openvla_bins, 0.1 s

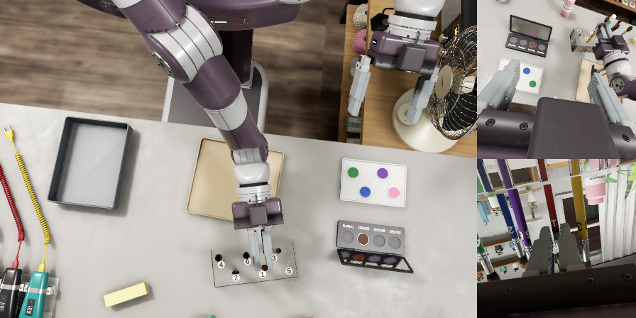R 48 203 776, 12 99 -4, 99 -11 3, 13. L 247 -81 672, -14 89 43, -99 -11 -8, 94. Camera 913, 0 -22 -98

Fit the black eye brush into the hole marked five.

128 128 128 128 128 128 34 128 128 128 128 128 128 255
